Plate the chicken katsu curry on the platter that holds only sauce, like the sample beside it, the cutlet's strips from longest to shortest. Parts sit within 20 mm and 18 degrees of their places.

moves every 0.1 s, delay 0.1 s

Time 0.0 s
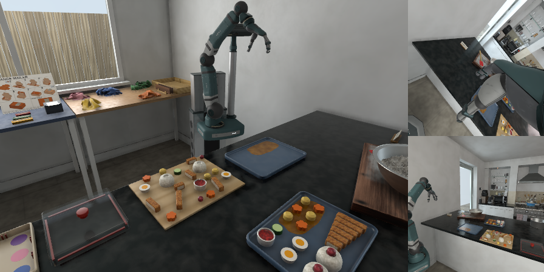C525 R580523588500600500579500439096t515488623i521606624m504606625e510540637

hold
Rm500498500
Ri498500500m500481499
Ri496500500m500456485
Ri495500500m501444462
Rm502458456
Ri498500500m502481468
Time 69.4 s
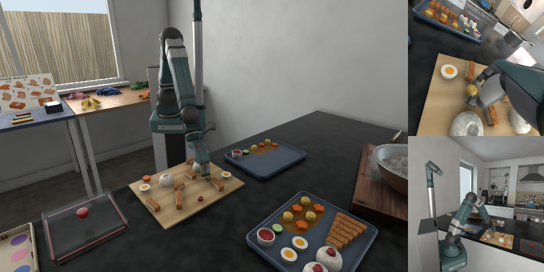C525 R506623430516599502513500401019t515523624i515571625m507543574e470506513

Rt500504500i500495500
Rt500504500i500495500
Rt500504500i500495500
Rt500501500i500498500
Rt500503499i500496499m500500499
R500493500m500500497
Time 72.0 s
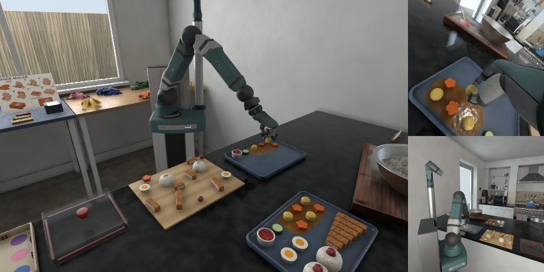C525 R579612487511599512573500431011t515527624i515564626m507543569e491505533

R500500501500500500500
R500502500
R500509500
R500518500
R500524500
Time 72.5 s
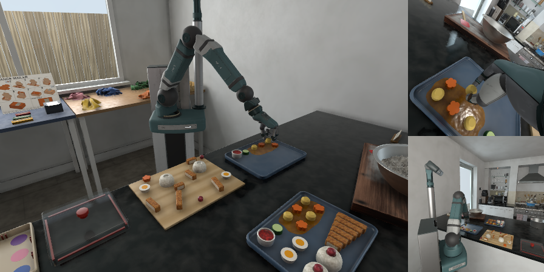C525 R579615488511599512573500431011t515527624i515564626m507543569e493506532

R500522499
R499515500
R499507500
hold
hold
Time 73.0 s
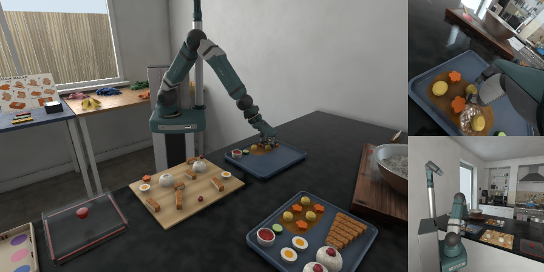C525 R579623488511599512573500431011t515527624i515564626m507543569e496508530

hold
Rt500503500i500498500
Rt500501500i500500501
Rt500498500i500502500
Rt500496500i500504500
Rt500495500i500504499
Rt500497500i500504500m500500501
Rt500499500m500500502
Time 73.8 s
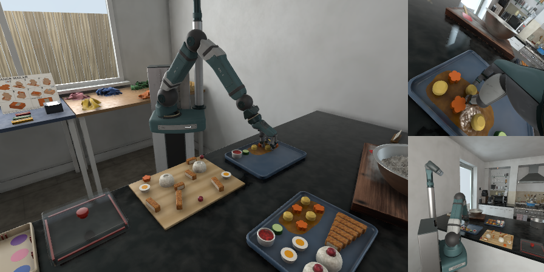C525 R579623488511599512573500431018t515523625i515568626m507543568e496508530

Rt500501500i500501500
Rm500500502
Rm499500502
R500493500m499500502
R500481500m500500502
R490472496499500500500m500500502
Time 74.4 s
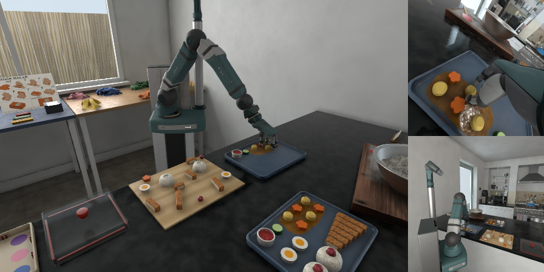C525 R579619488511599512573500431018t515524625i515570626m506543572e495507531

R473470489498501501500m500500502
R457477482497503502500
R447489476496504503500
R441498473495504504500
R439500472495505504500
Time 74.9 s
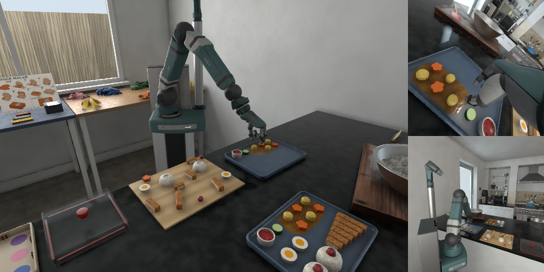C525 R558610478508600505569498428018t515524625i515570626m506543574e480500535

R438500472495506504500
R438501472496507505500
R438501471496507505500
R437501471496507505500
R436501471496508505500
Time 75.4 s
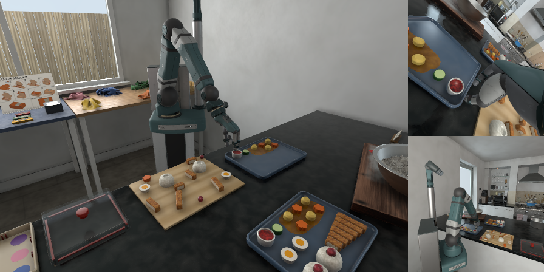C525 R530610466502600498561497421018t515524625i515570626m506543574e470497537

R436501471496509506500
R437501470497509506500
R436501470497509506500
R436500471497509506500
R435500471497508506500
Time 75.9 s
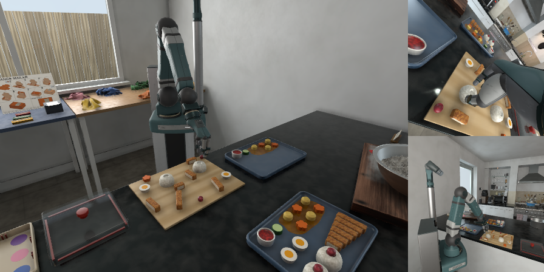C525 R498611452493599493548497413018t515524625i515570626m506543574e463496537

R436501471497508507500
R436501471498508507500
R436501471499508507500
R435500471499508507500
R440501474499506506500
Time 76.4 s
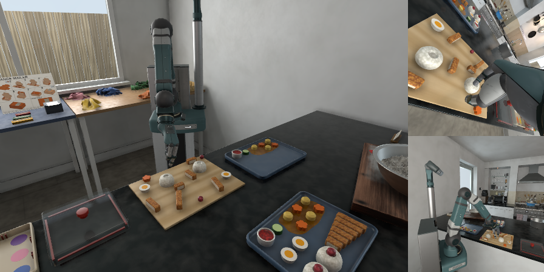C525 R467611437481598492536499407018t515524625i515570626m506543574e458497531

R450501478499505505500
R465501485499503504500
R482500493
hold
hold
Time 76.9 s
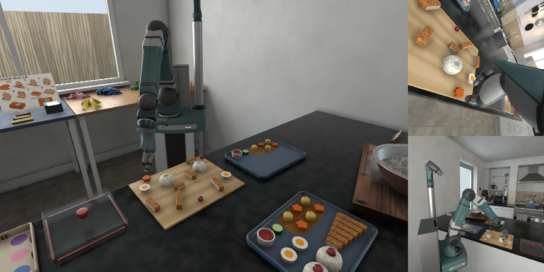C525 R450611429474596492530500405018t515524625i515570626m506543574e454499525

hold
R499501500
R499502500t500496500i499504500
R500511500
R500521500i500503500
R500527500
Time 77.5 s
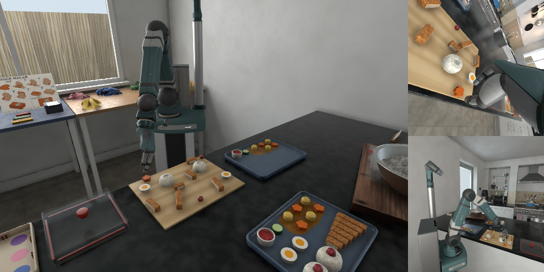C525 R449614430474596492530500405023t515521625i515574626m506543574e453500521

R500526500
R500518500
R500509500
hold
hold
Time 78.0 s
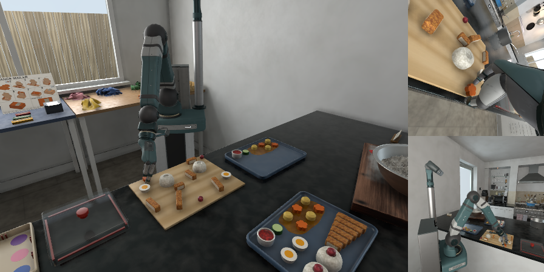C525 R449623429474596492530500405024t515520625i515574626m506543574e453503516

hold
Rt501507500i500493500
hold
Rt500507500i500493500
Rt500505500i500493500
Rt500501499i500497499
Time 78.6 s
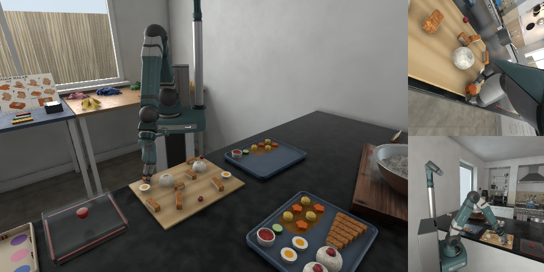C525 R449623429474596492530500405014t515526625i515567626m506543574e453503516

Rt500504499i500494498m500500499
R500494500m500500497
R500482500t500507499i500495499
R509472504500499499500t501506499m500500497
R526470512500496498500
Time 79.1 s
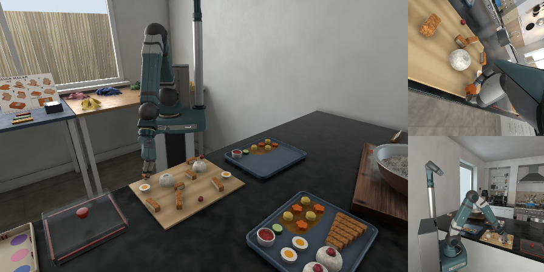C525 R449618429474596492530500405013t515526625i515566625m506543572e453502518

R543477519501493498500m500500497
R555489523501491497500
R560498525501490497500
R562501526502489496500
R564501527502488496500
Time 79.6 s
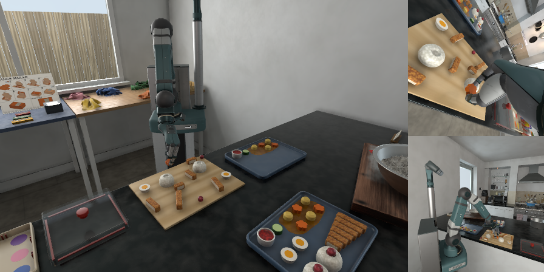C525 R474611440480597489544499410013t515526625i515566626m506543568e458497531

R565502527502488496500
R565501527502488497500
R565501527502488497500
R565501528503487497500
R565502528503488497500
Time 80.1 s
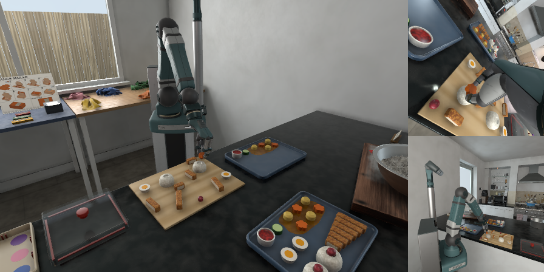C525 R505611453487599489562499421013t515526625i515566626m506543568e464496535

R566501528503488497500
R566501528503489497500
R566501528503489497500
R565502529503489497500
R565502529503490497500
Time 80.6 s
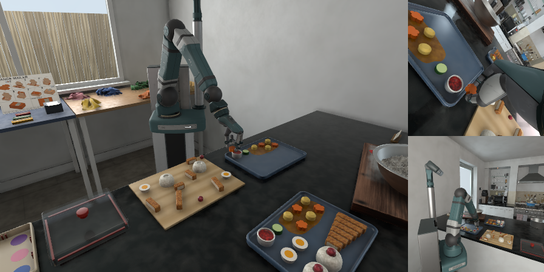C525 R537611467493599492577500436013t515526625i515566626m506543568e472498534

R564501529503491497500
R559501526503492498500
R549501522502494498500
R535501516502496498500
R517501509501498499500
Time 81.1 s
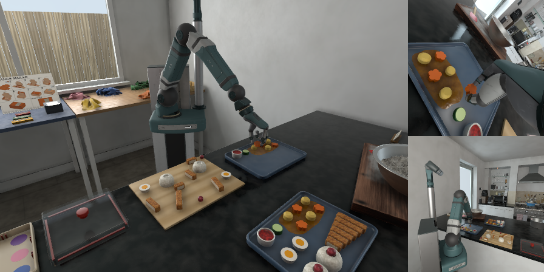C525 R565612479497600496585500447013t515526625i515566626m506543568e485502533

hold
Rt499505499
hold
R501505501
R500514500
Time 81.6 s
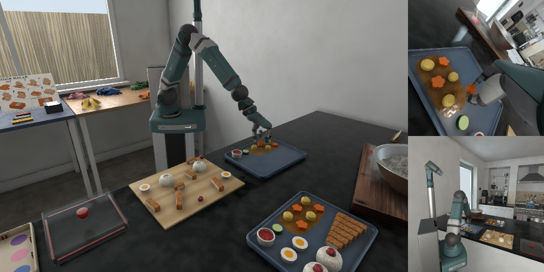C525 R568613480497600496585500448013t514527625i515566626m506543568e487503532

R500521500
R500523500
R500519500
R499511500
hold
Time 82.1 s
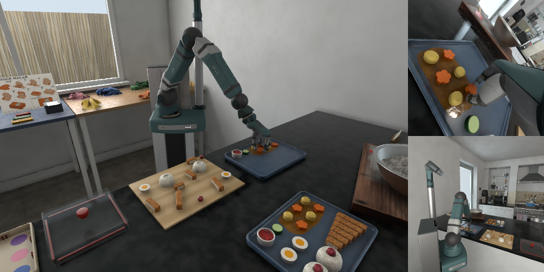C525 R568622480497600496585500448013t514527625i515566626m506543568e492506529

hold
R500500500
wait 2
Rt501503500i501497500
Rt500499500i500499500
Rt500498500i500502500
Rt500496500i500504500
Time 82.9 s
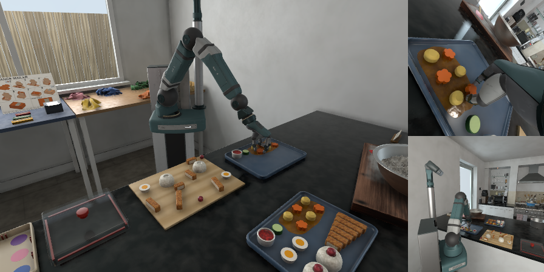C525 R568622480497600496585500448014t514526625i515567626m506543568e492507529

Rt500496500i500505500
Rt500498500m500500501
Rt501500500m500500502
Rm500499503
Ri500499500m500499503
R500499500m500500502
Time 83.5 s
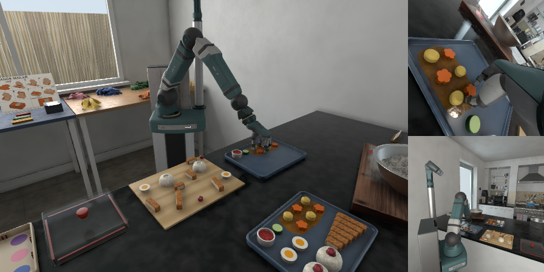C525 R568622480497600496585500448020t515523625i515572626m506543571e492507529

R500492500m500500502
R500480500m500501502
R489472495500502500500
R471471485500507500500
R455478475500511500500m500501501
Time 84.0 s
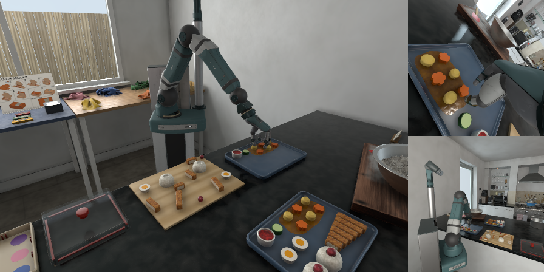C525 R563613477497600496583500445019t515523625i515571626m506543573e485502532

R444489469500514500500
R440498466500515500500
R438500464500516500500
R437500464500516500500
R436500464500517500500
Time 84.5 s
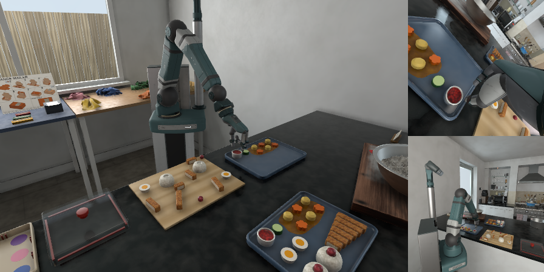C525 R537610463498600497568499426020t515523625i515571626m506544574e474499533

R435501464500517501500
R435501464500517501500
R435501464500517500500
R435500464500517500500
R434500463500517500500
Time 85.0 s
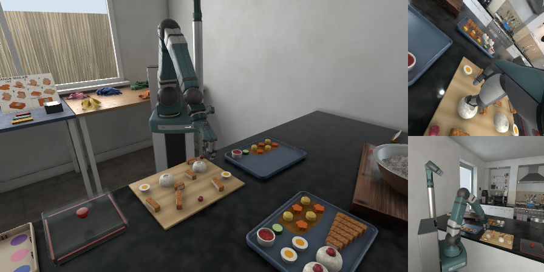C525 R506610446498600499542500409020t515523625i515571626m506544574e466498531

R434501464500517500500
R434501464500516500500
R434501465500516500500
R434500465499515500500
R434500465499514500500
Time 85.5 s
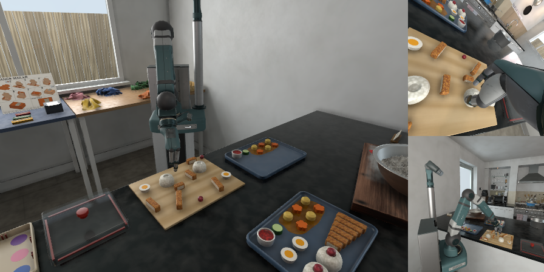C525 R471610426498600500512500401020t515523625i515571626m506544574e458500521

R439500468500513501500
R449501473500510500500
R464501482499507501500
R481500492
R493500498
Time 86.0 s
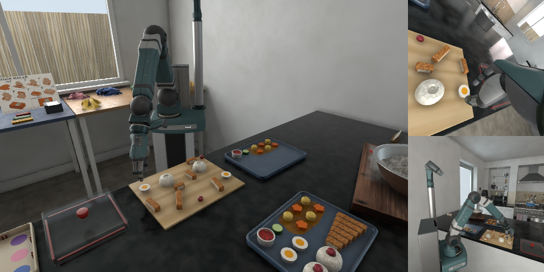C525 R450610415498600500496500400020t515523625i515571626m506544574e452504514

hold
R499500500500500500500
R501506498t500493500i500507500
R505515494500499500500
R506524493i500506499
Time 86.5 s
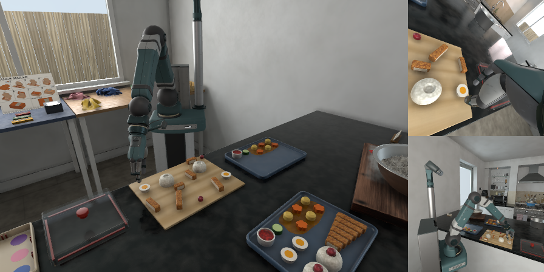C525 R450612414498600500496500400024t515520625i515574626m506544574e452504513

R504528496
R501523500
R500513500
R500505500
hold
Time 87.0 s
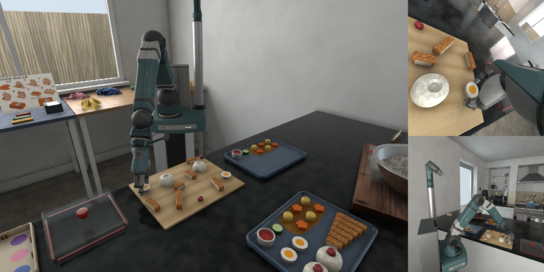C525 R451622412498600500497500400030t515516625i515578625m506544574e452509506

hold
R500500500
hold
Rt500508499i500495500
hold
Rt500507500
Ri500496500
Rt500503500i500496500
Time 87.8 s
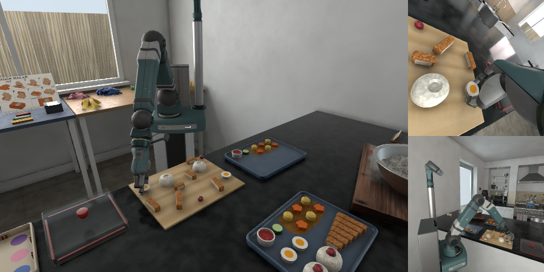C525 R451622413498600500497500400021t515523624i515574625m506544574e452509506

Rt500504500
Rt500502499i500499500
Rt500503499i500497499m500500497
R500493500t501504499i501496499
R500480500m500500497
R511471505500498500500m500500497
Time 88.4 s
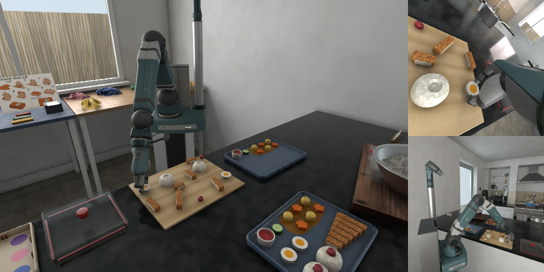C525 R451620412498600500497500400019t515524624i515572625m506544572e452508508

R529471515500494500500m500500497
R547479523500490500500
R557490527500488500500
R562499529501486500500
R564502530501486500500
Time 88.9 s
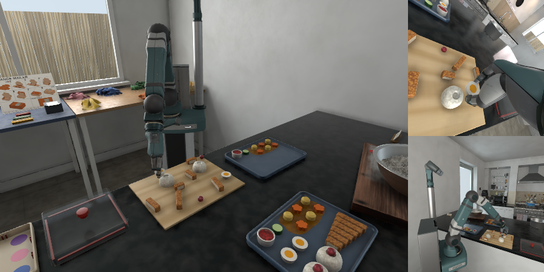C525 R467610421498600499509499400018t515524624i516572625m506544568e457502518

R566502531501485500500
R566501531500485499500
R566501531500485499500
R566502531500484499500
R567502532501484500500
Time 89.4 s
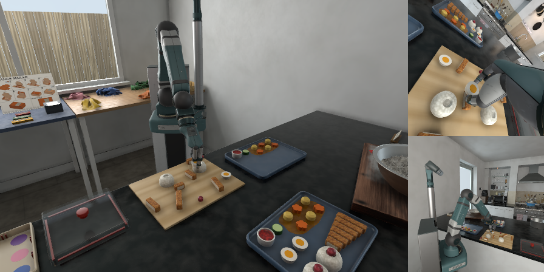C525 R499610436498600499535500406018t515524624i516572625m506544568e465500525

R567502532501484500500
R567501532500484499500
R567501532500485499500
R567501533501485499500
R566502533501485499500
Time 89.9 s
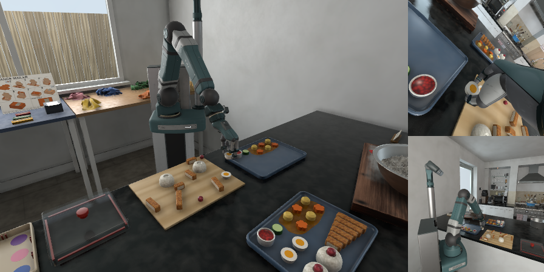C525 R532611452498600498560500420018t515524624i516572625m506544568e474500528

R561502530500487499500
R552502526500489499500
R536501518500493499500
R518501510
R506500504500499500500
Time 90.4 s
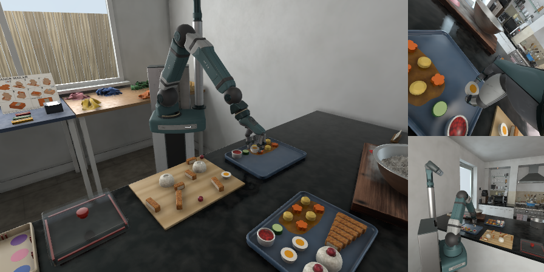C525 R559612465498600498576500435018t515524624i516572625m506544568e484503528

hold
R501500501500500500500
R500505500
R500514500
R500521500
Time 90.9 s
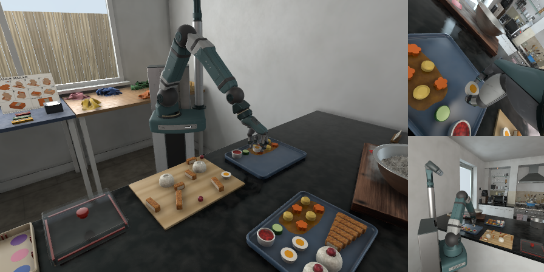C525 R560612466499600499576500435018t515524624i516572625m506544568e485504528

R500524500
R500519500
R500510500
hold
hold
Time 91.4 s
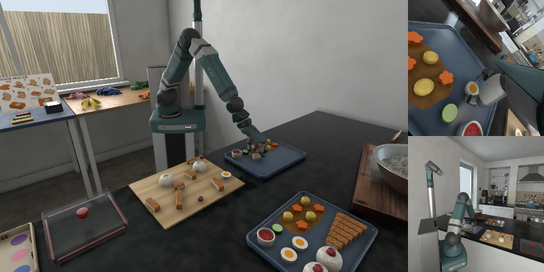C525 R560622465498600499576500435018t515524624i516572625m506544568e490507524

hold
Rt500502500i500498500
Rt501500500i500499500
Rt500498500i500502500
Rt500497500i500503500
hold
Ri500501500
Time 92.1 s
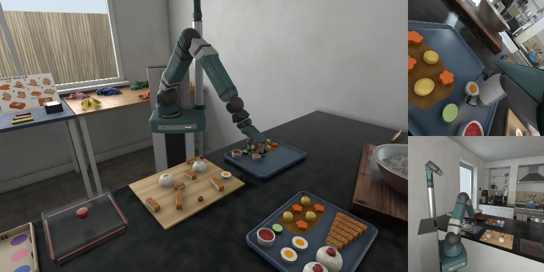C525 R560622466499600499576500435021t516522624i516574625m506544568e490507524

Rt500497500m500500503
Rm500500504
Rm500500504
Rm500500503
R500493500
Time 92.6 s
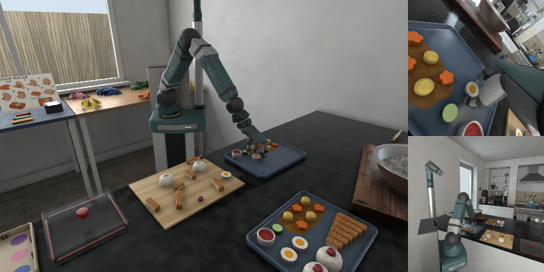C525 R560622466499600499576500435025t515519624i516575625m506544573e489507524

R499480500i500501500
R490471492500503500500m500500501
R475471478500507500500
R461480464500511500500
R452491456500513500500
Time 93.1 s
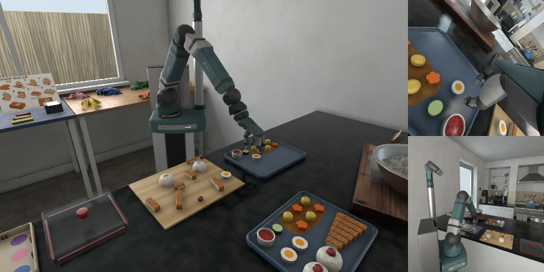C525 R551610457499600499570500429026t515519624i516576625m506544574e482503526

R447498453500514500500
R446501452500515500500
R449502455500513500500
R457501462500511501500
R470500474500507501500
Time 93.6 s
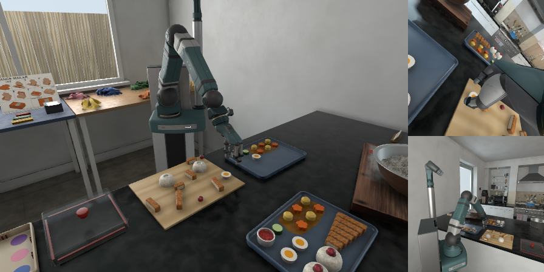C525 R529610437499600499553500415026t515519624i516576625m506544574e476503521

R484501487
R494501496499501500500
R498500499
hold
R501506498t500496500i500503500
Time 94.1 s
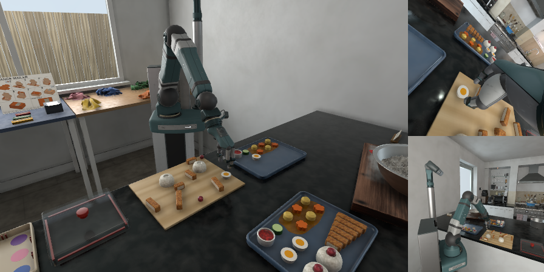C525 R523610432498600499549500413026t515519624i516576625m506544574e474504518

R504516497
R505524497t500497500
R503527499500499500500
R500523500
R500513500500500500500
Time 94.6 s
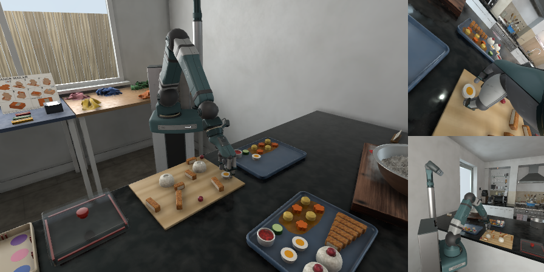C525 R525620431498600499549500413030t515515624i516578625m506544574e477508513

R500505500
hold
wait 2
Rt500506500i500495500
hold
hold
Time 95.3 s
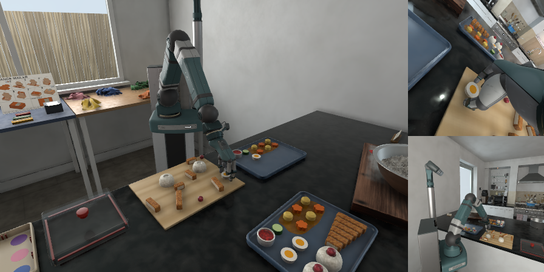C525 R525622431498600499549500413029t515516624i516578625m506544574e478509512

Rt500504500i500496500
Rt500504500i500496500
hold
Rt500499500i500501500
Rt500503499i500497499m500500499
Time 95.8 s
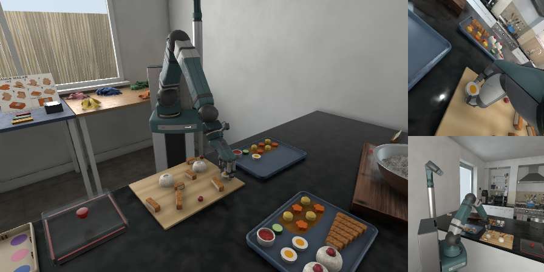C525 R525622431498600499549500413020t515522625i516572625m506544574e478509512

R500493500m500500497
R500479500
R509471509500497500500i500497500m500500497
R524473526500493500500m500500497
R538483540500489500500m500500497
